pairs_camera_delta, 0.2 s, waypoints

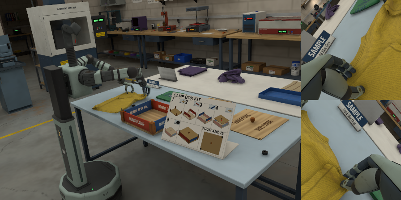R -42 -47 2407, -3 93 36, 63 -26 73, 0, tips 13 30 105, 17 43 106, 2 42 106, -10 38 102. L -197 -72 2588, 12 96 24, -96 18 -22, 31, tips 13 -17 105, 18 -61 106, 3 -61 105, -11 -62 102. Base. Camera 1613, -10 -93 -34

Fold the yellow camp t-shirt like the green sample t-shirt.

R: position x=+4 y=+2 z=+7 grip=-1 thumb thumb_x=+3 thumb_y=+25 thumb_z=-10 index index_x=-1 index_y=-16 index_z=-7 middle middle_x=+2 middle_y=-6 middle_z=-3 ring ring_x=+0 ring_y=+0 ring_z=+0 | L: position x=+0 y=+0 z=+0 grip=+1 thumb thumb_x=+0 thumb_y=+0 thumb_z=+0 index index_x=+0 index_y=+0 index_z=+0 middle middle_x=+0 middle_y=+0 middle_z=+0 ring ring_x=+0 ring_y=+0 ring_z=+0 | base forward=+0 left=+0 turn_left=+0.0
